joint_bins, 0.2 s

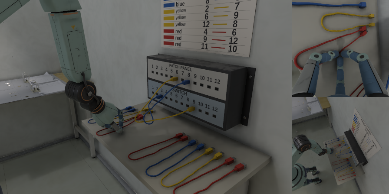R joints -16 41 126 2 -33 57, 485 156 17, 59 19 -78, 63 -71 31, 9, tips 0 -13 144, 10 6 145, -11 6 145. Torso joints 284. Base. Camera 126 -531 414, 55 76 -34, 80 -59 -3

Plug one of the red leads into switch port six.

128 128 128 128 128 128 0 128 131 126 124 126 126 132 126 126 128 128 128 128
